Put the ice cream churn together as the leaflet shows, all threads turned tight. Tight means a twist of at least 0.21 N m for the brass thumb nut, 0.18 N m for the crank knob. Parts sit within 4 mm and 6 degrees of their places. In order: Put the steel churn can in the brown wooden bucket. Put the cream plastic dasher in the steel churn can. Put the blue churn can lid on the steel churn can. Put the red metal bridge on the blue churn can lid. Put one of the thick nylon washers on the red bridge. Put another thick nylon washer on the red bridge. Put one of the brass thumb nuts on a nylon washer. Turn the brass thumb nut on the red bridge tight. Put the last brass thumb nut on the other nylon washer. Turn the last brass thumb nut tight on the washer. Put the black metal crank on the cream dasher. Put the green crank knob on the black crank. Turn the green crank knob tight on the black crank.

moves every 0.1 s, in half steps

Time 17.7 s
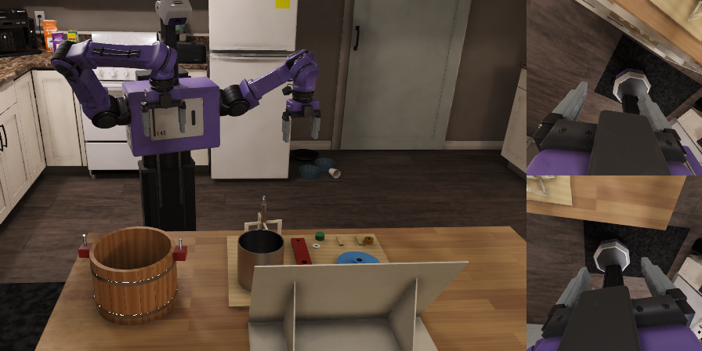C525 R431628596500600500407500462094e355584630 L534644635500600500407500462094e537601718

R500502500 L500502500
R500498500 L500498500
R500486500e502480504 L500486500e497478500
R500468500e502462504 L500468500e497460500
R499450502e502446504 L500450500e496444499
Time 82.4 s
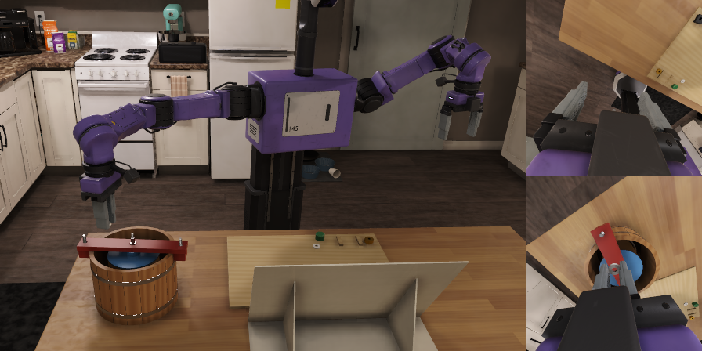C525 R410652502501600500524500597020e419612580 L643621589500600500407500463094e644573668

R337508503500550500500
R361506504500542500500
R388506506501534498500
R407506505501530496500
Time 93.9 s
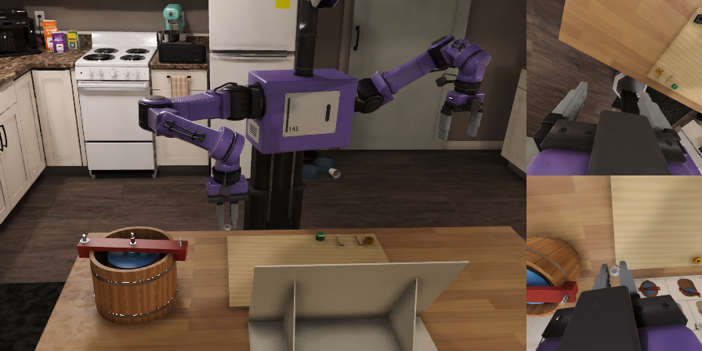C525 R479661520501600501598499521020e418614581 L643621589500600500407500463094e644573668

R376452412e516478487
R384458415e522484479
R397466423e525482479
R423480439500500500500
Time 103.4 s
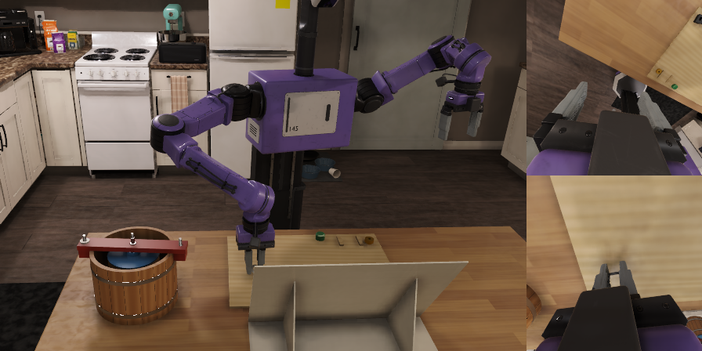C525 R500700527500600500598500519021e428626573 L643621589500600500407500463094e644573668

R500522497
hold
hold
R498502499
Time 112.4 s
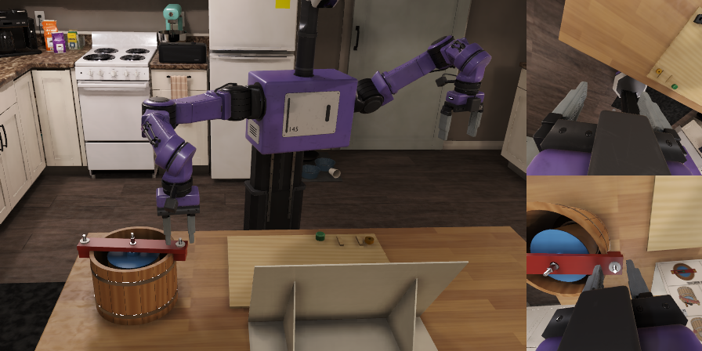C525 R455660502500600500598500519043e422614578 L643621589500600500407500463094e643574668

R499452494
R499468494
hold
hold
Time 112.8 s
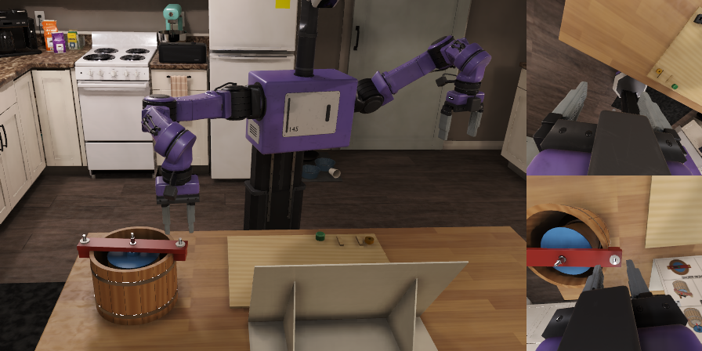C525 R455654502500600500598500519043e422612578 L643621589500600500407500463094e643574668

hold
R501504496501498498500
hold
hold
hold
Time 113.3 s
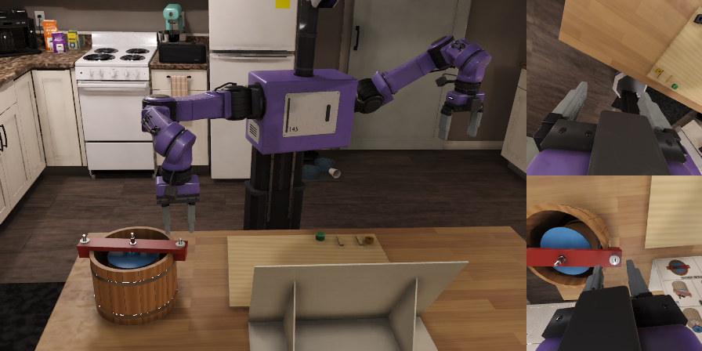C525 R455654502500600500598500520043e422612578 L643621589500600500407500463094e643574668

hold
B500500503
B500500513
B500500528
R505504494 L501498498 B500500544
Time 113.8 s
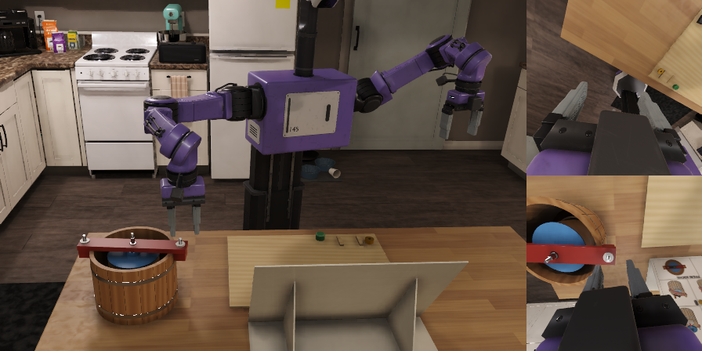C525 R461654499500600500597500523043e425612575 L645621593500600500409500460094e643573672

B500500557
R507502495 L504500501 B500500567
R504502495 B500500573
R500504503 L494500508 B500500580
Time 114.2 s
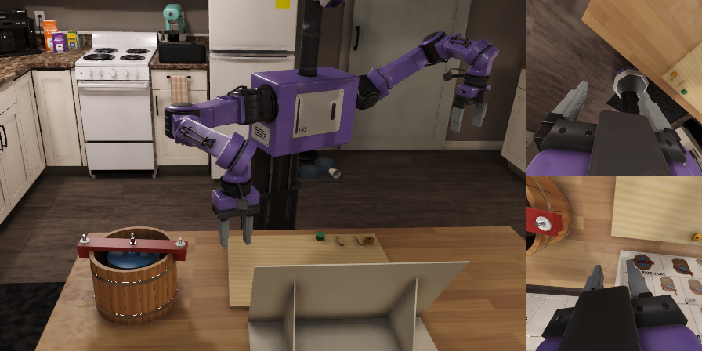C525 R494655488500600501592500540043e442612560 L660622613500600501417501444094e642574696

B499500579
R483484528 B499500575
B499500568
B500500559
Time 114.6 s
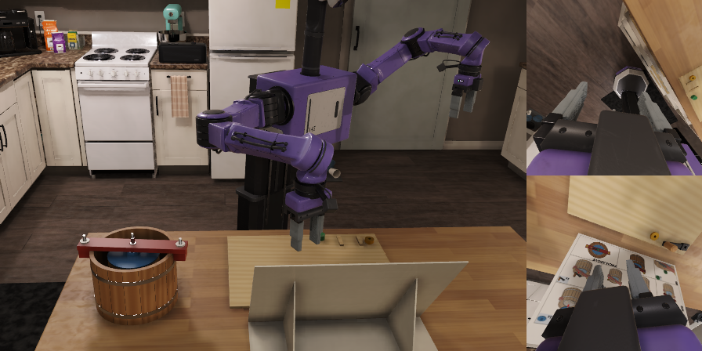C525 R531653489501600500581500559043e464612546 L665621649501600499431500427094e632575726

L508504486 B501501547
R519498508 L523510503 B501501533
B501501519
R511478537
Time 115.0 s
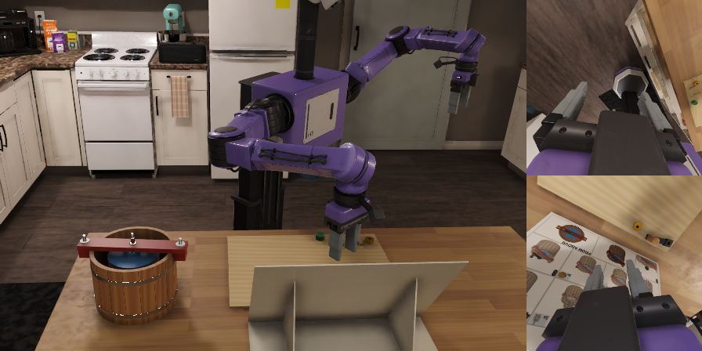C525 R551656488500600501574499567043e478611541 L668621658500600501439501421094e627579740

R494488521 L499498524
hold
hold
hold
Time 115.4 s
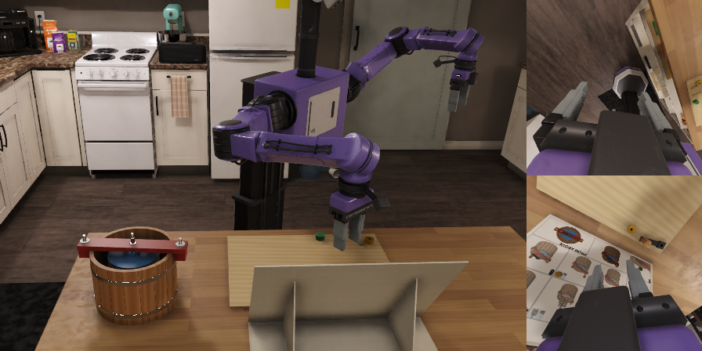C525 R551654490500600500574500567043e478611541 L668621661500600500439500421094e626578740

L498502506
hold
hold
hold
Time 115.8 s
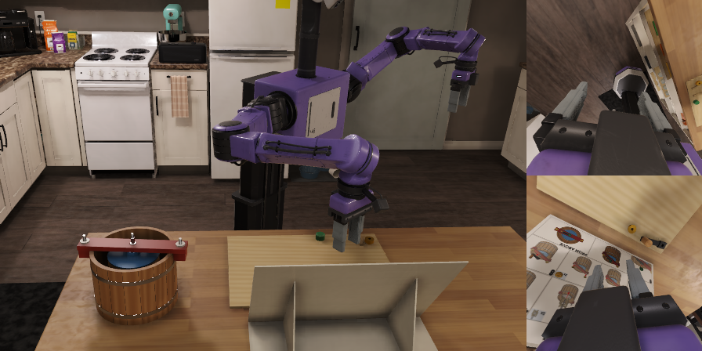C525 R552654491500600500574500567043e478611541 L669621662500600500439500421094e626578740

hold
hold
hold
R503508515500488500500 L498502509 B500500500
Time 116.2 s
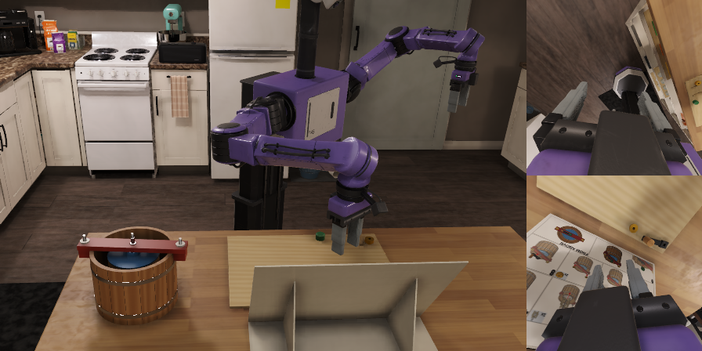C525 R551655489500600501574499567043e478611541 L668621660500600500439500421094e626578740

R505520522500474500500
R509544530500452500500
R513562536500434500500 L494500501
R517578546500416500500
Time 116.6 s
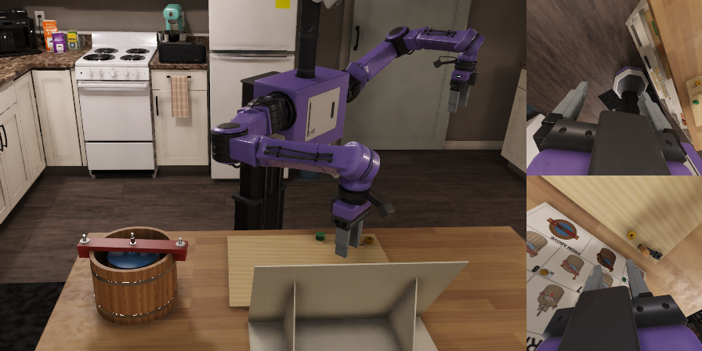C525 R553660494500600500557500582043e477612541 L668621661500600500439500421094e626578740

R522586556498402499500
R525592561500396497500
R524596560501396498500
R518596548501410498500
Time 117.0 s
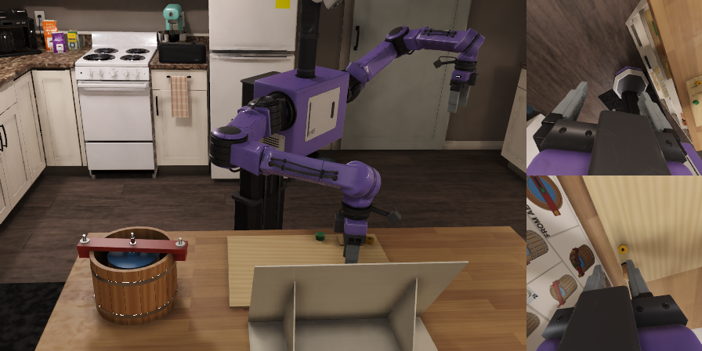C525 R558675503500600500502500600043e477615541 L668621661500600500439500421094e626578740

R511592534500426500500
R505576519501448498500
R500556510500468500500
R496532505498484499500
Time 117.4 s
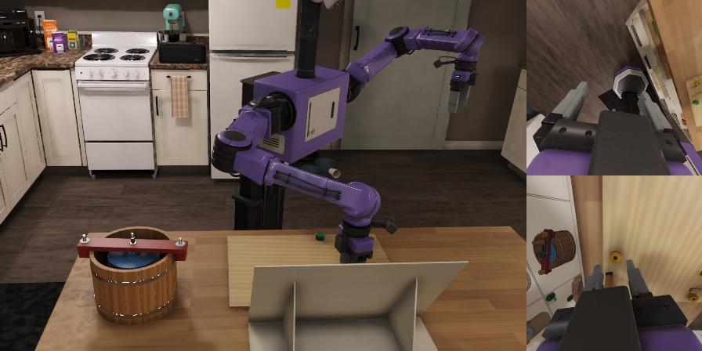C525 R560689507500600501466499594043e479617540 L668621661500600500439500421094e626578740

R496514502498494499500
hold
hold
hold
hold
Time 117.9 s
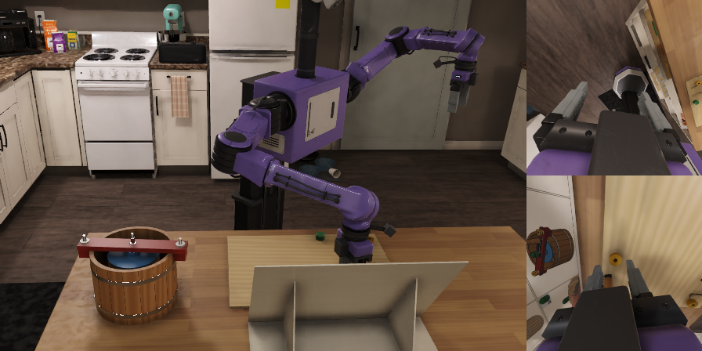C525 R560691507500600500463500593043e479618540 L668621661500600500439500421094e626578740

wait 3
R493500505
R491498508
R491498508
hold
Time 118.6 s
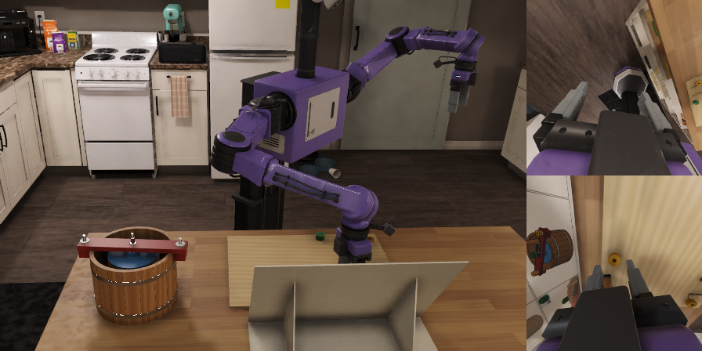C525 R559690508500600500464500593043e478617541 L668621661500600500439500421094e626578740

hold
hold
R496518502
R496536502
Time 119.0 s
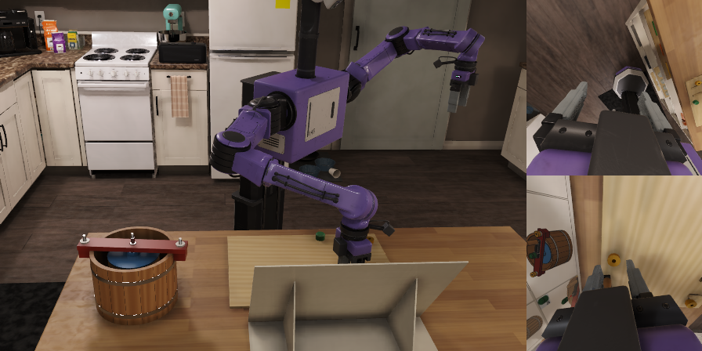C525 R559691508500600500464500593043e478618541 L668621661500600500439500421094e626578740

R495552503
R495556503e550524489
R495548503e550524489
R496534502
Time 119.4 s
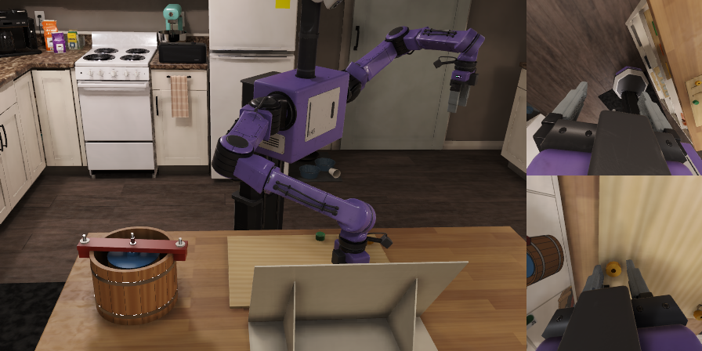C525 R559700508500600500464500593043e479620540 L668621661500600500439500421094e626578740

R496518502
hold
hold
R496502502500500500479
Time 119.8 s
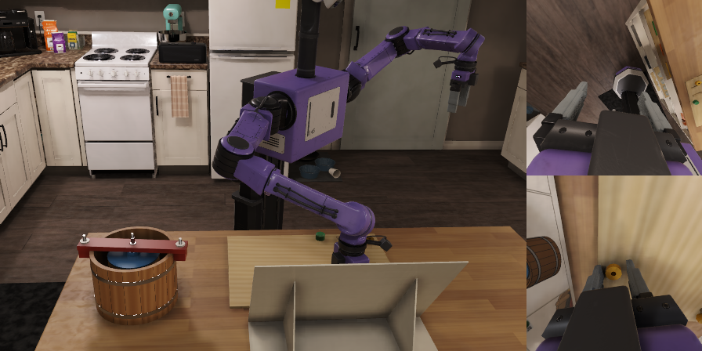C525 R559702508500600500464500593043e480621540 L668621661500600500439500421094e627578740

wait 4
R496500502500500500495
hold
hold
R496484502500498500504
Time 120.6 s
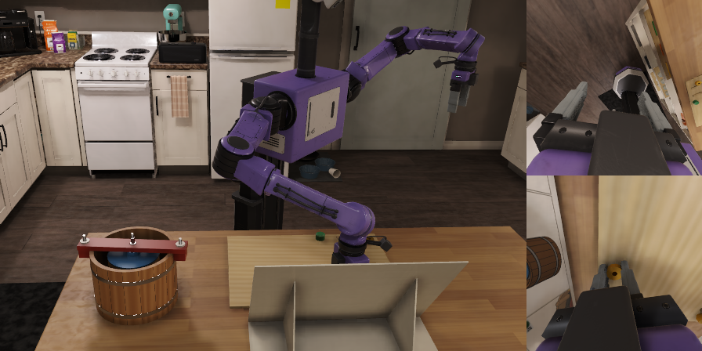C525 R559702508500600500464500593025e480621540 L668621661500600500439500421094e627578740

R496462502
R496428502500496500500
R493402499500494500500
R475384483500486500500
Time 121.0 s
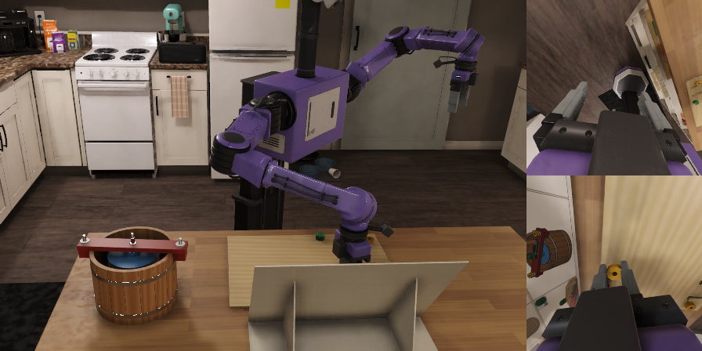C525 R559689508501600500461500592025e478618541 L668621661500600500439500421094e627578740

R450378463502480501500
R426386439502472501500
R409396425502470501500
R400406417500466500500
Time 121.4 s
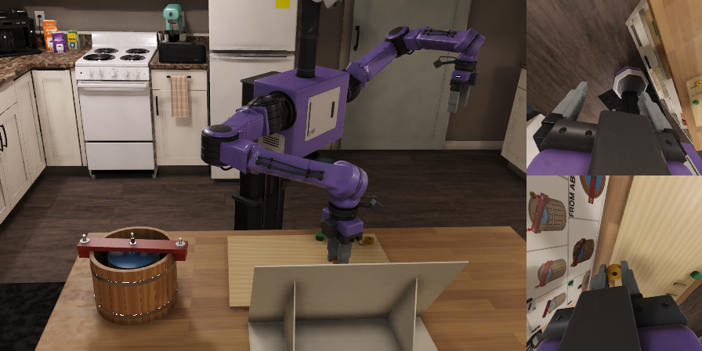C525 R548670497501600500447500585025e471614543 L668621661500600500439500421094e627578740

R398408413500466500500
R398408413499466502500
R400410417500466503500
R405418424499470502500
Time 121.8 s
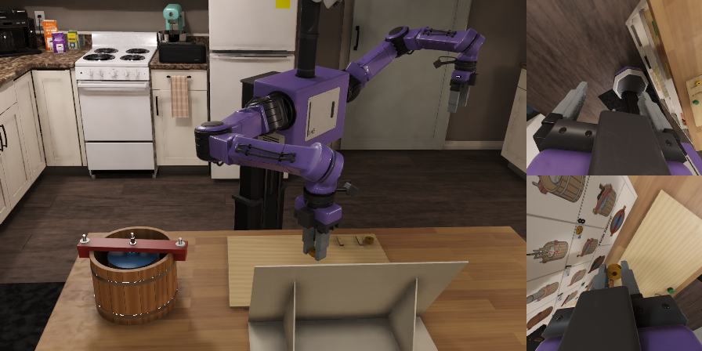C525 R531655483501600501431500573025e467612545 L668621661500600500439500421094e627578740

R414428432500474500500
R430448447499480502500
R447466463499486502500
R467484481
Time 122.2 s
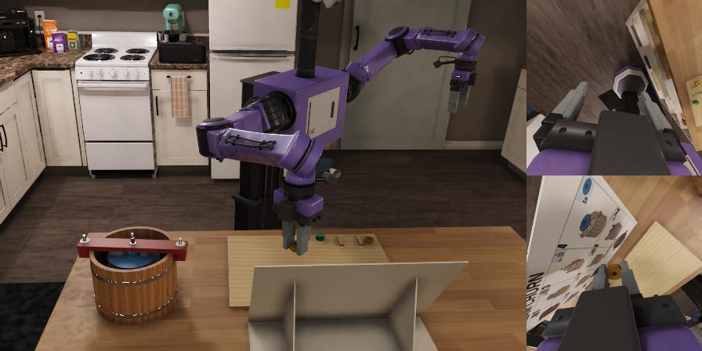C525 R521647473501600500424500564025e469609544 L668621661500600500439500421094e627578740

R482492493
hold
hold
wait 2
B500500493
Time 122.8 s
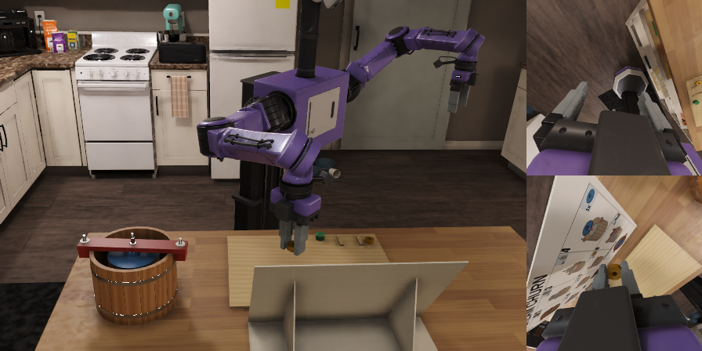C525 R520646472500600500423500564025e469609544 L668621661500600500439500421094e627578740

B500500480
R492500504 B500500464
B500500451
R488502503 L493498499 B500500440
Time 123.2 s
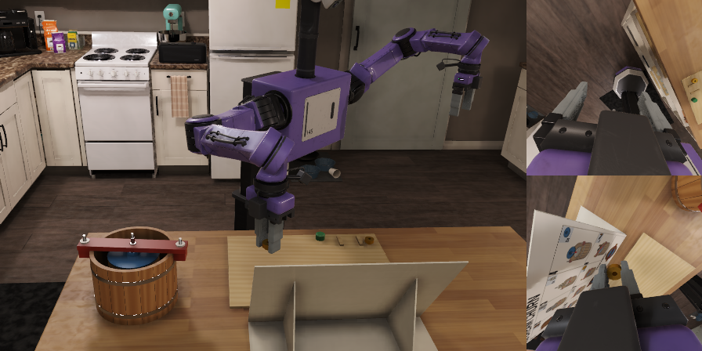C525 R503646474500600500429500570025e459609549 L667621648500600500432500426094e632578731

B500500431
R495502503 L497504500500500500500 B498500421
R489514491 L490506487 B498499417
B500499421
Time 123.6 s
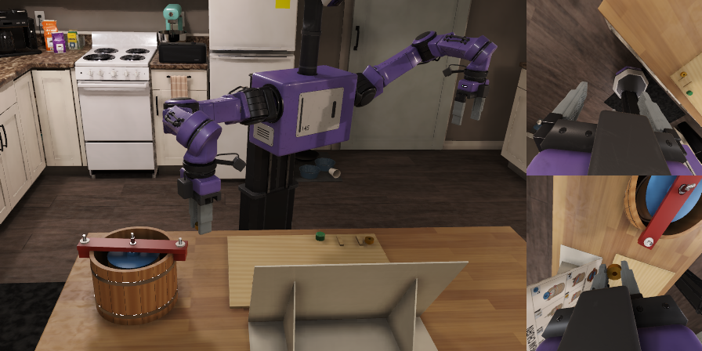C525 R465642487499600499445501584025e436609564 L663622623499600499419498442094e641576703

R468530469 L464492469502502497500 B502499425
R465522483502502497500 B501499431
B500499440
B500499451
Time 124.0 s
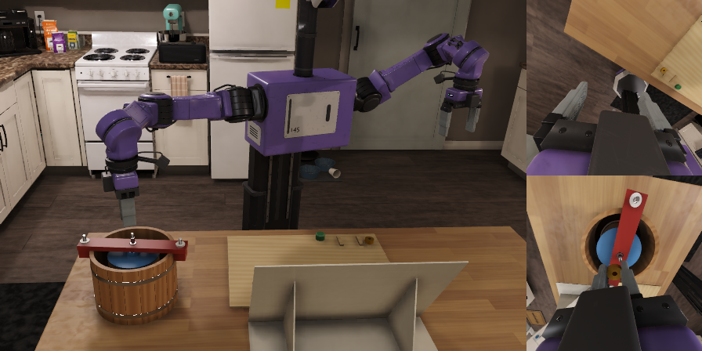C525 R422646501501600500464501593025e419609581 L642620595502600500408501460094e644573674

R526498477 B501499465
L527518473 B501499480
R506512469
R490508487 L490492503
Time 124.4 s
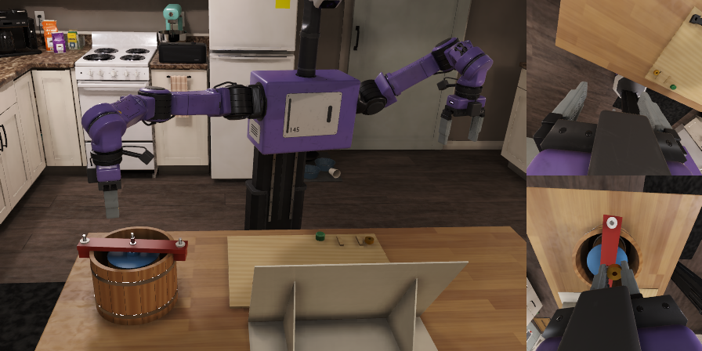C525 R415646504499600500470499595025e416608585 L642623583500600501406500466094e643573663

R488502496500498497500e495500506
hold
hold
hold
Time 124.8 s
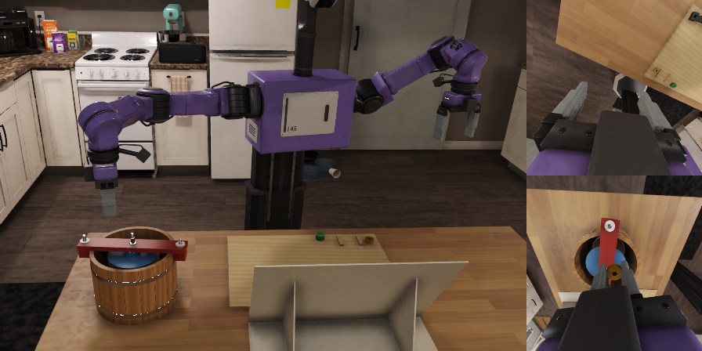C525 R414645506500600499470501595025e416609585 L640621586500600500406500466094e643574664

R498506483 L499500489500498500500
hold
hold
hold
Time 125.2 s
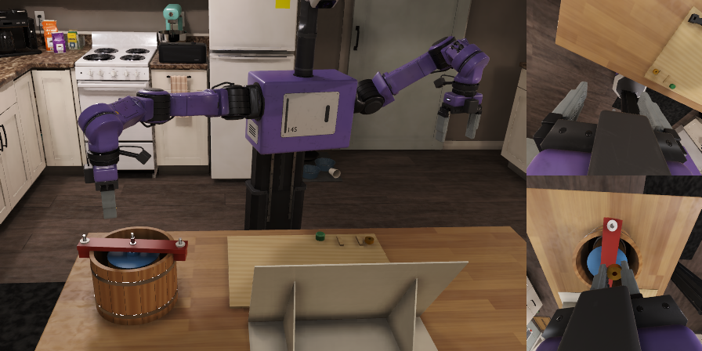C525 R414646505500600500470500595025e417609584 L640621585500600500406500466094e643573664

R499504489501500498500
hold
L496504499 B500500500
hold
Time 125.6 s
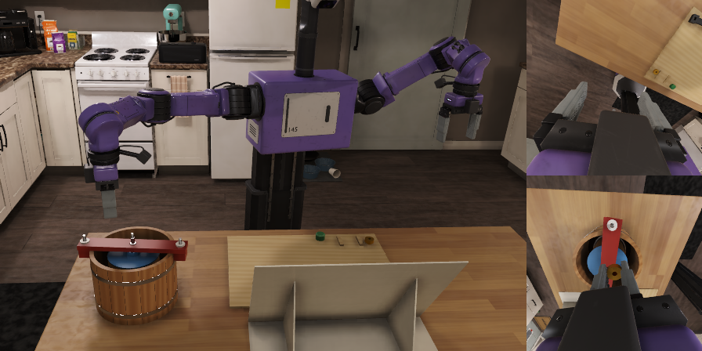C525 R414646505500600500470500595025e417609584 L641622585500600500406500466094e643574664

Re489482517
hold
Re489472520
hold
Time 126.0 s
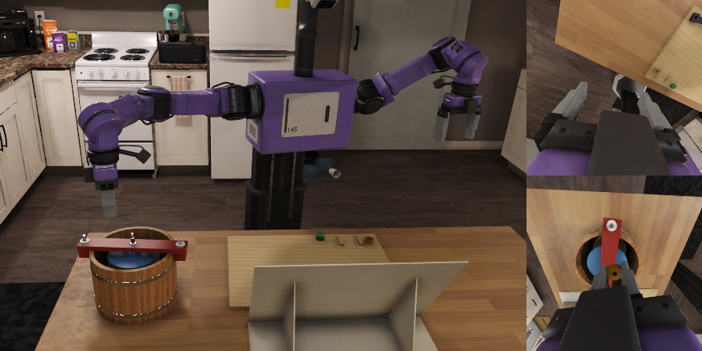C525 R414646505500600499470501595025e417607584 L640622586500600500406500466094e644574665

R499506489e492466517
hold
hold
hold
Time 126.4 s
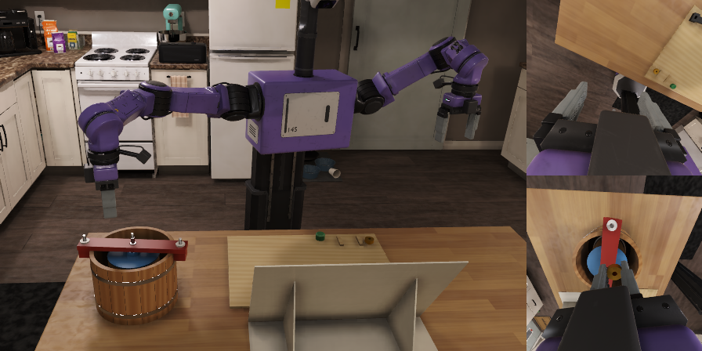C525 R414646505500600499470500595025e417604585 L640622586500600500406500466094e644574665

L498498496
hold
hold
R478510485501496498500
R454512481501494498500
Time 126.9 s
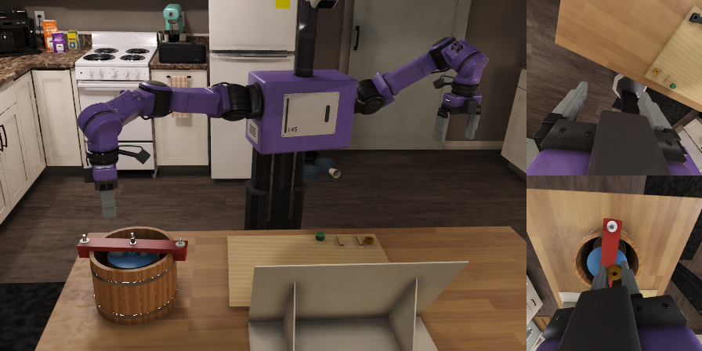C525 R413646505500600499469501595025e417604585 L640622586500600500406500466094e644574665

R415518476500492500500
R386518470499492502500
R380516471497494500500
R392510472496498502500
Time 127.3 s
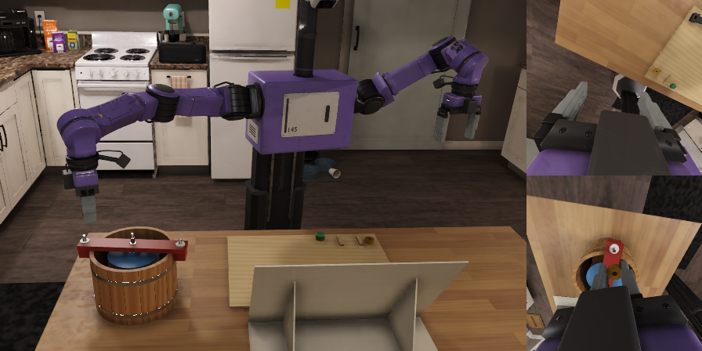C525 R401649503499600499460501591025e422605579 L640622586500600500406500466094e643574665

R413502477
hold
hold
R450492483
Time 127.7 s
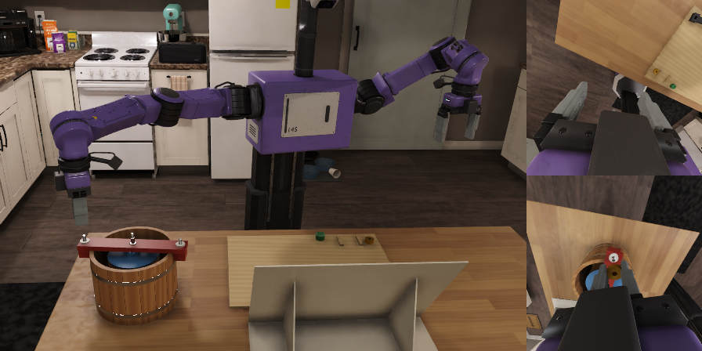C525 R398650502498600497458502591025e426607576 L640622586500600500406500466094e644574665

hold
hold
hold
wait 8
R457510481
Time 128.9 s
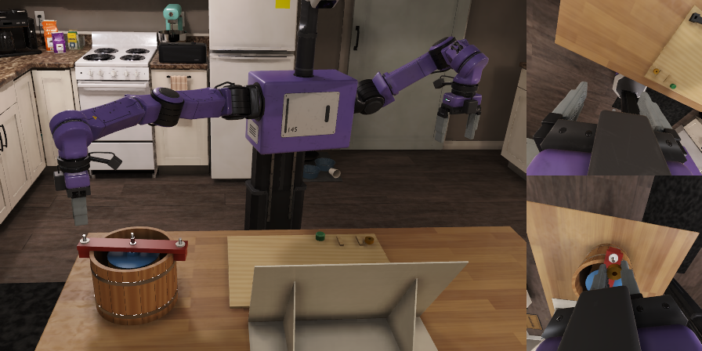C525 R397650502498600497458502591025e426607576 L640622586500600500406500466094e644574665

R457524481
R457536481
R455536482
R454534484
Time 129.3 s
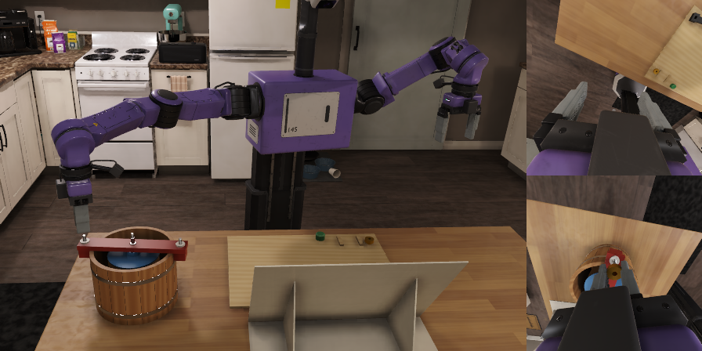C525 R398655502498600497458502591025e425609577 L640622586500600500406500466094e643574665

R450528486
R450522486
R450516486
hold
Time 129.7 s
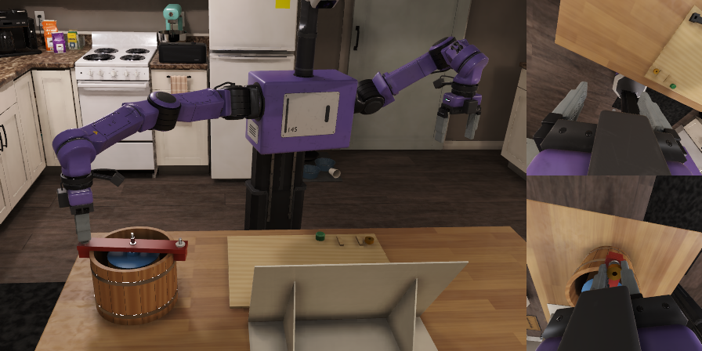C525 R398660502498600497458502591025e424610577 L640622586500600500406500466094e643574665

hold
hold
R452498487
hold
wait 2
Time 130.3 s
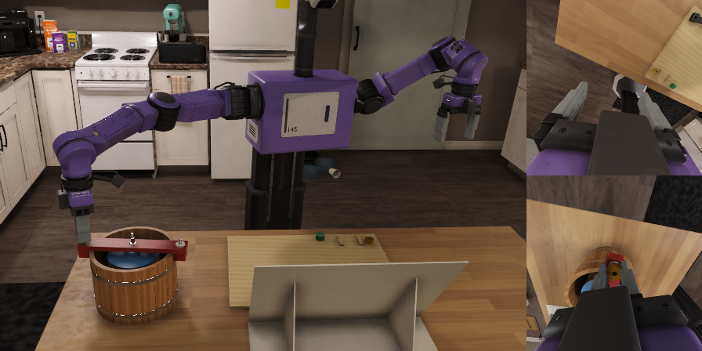C525 R398661502498600497457502590025e423611577 L640622586500600500406500466094e644574665

R452498487501562498500
R452496487501612498500
R452496487500650497500
R450496486500660497500
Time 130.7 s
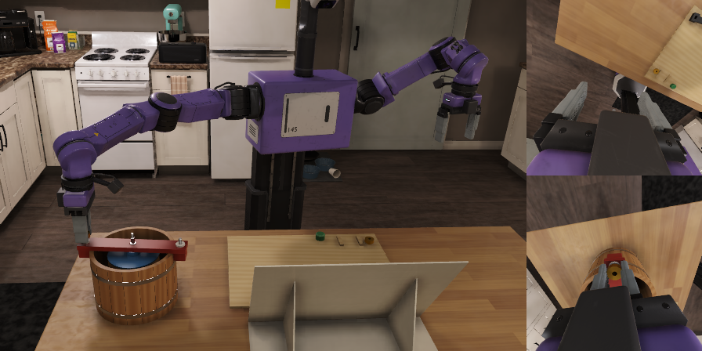C525 R398661502497600498499502600025e424611576 L640622586500600500406500466094e644574665

R450496486500662497500
R450494486500664497500
R450494486498666499500
R450494483498666499500
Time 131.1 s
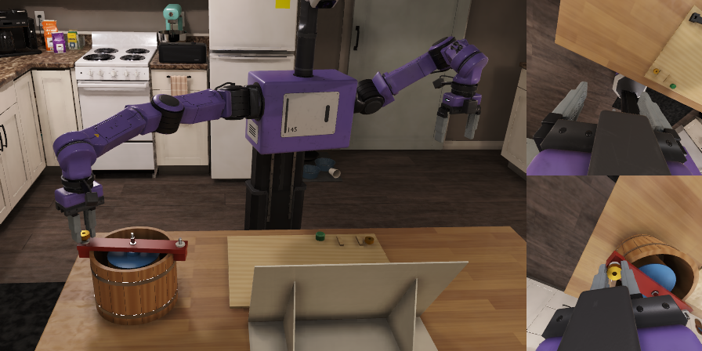C525 R398661502497600501576502565025e426612575 L640622586500600500406500466094e643574665

R450494483497666498500
R448494482497666498500
R449494480497666498500
R451494479497664498500
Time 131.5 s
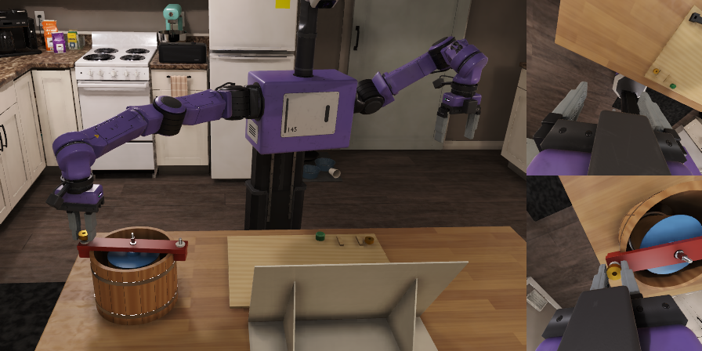C525 R398661502498600501599502483025e428612573 L640622586500600500406500466094e644574665

R452494477498664496500
R453494475498662496500
R450494476498664496500
R446494478498664496500
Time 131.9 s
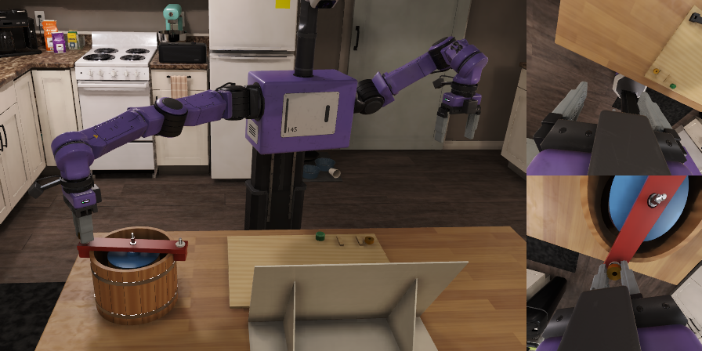C525 R399661502500600501550501414025e429613573 L640622586500600500406500466094e644574665

R444494481498666496500
R440494483499668494500
R437494486499668494500
R436494487499668494500e448476543
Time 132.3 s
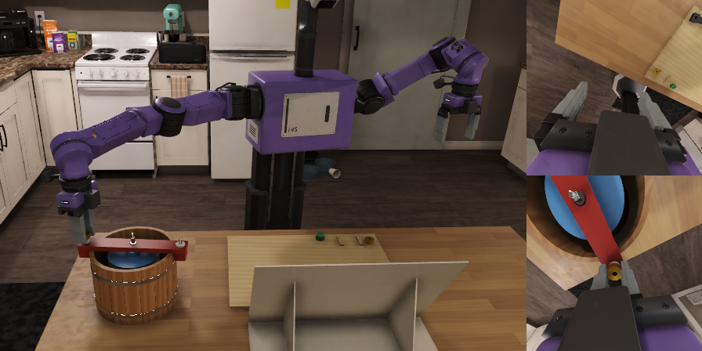C525 R399661502502600499465500406025e428613574 L640622586500600500406500465094e644574665

R436494487501666496500e448480546
R433494490501666496500e450478544 L494496498
R432494492501668496500e451478543
R434496493502668497500
